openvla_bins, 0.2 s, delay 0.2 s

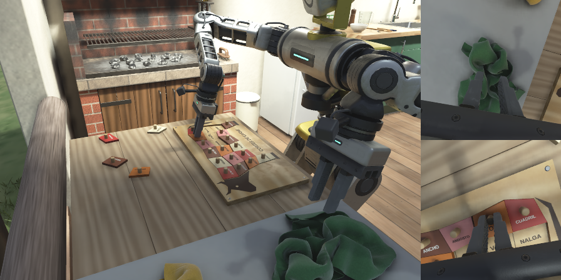R -46 -26 1046, -24 89 40, -26 -45 85, 11. L 189 99 505, -22 91 35, -44 -42 80, 25. Base. Camera 498, 0 -88 -47

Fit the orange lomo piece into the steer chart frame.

128 128 128 128 128 128 57 128 128 128 128 128 128 57 128 128 128
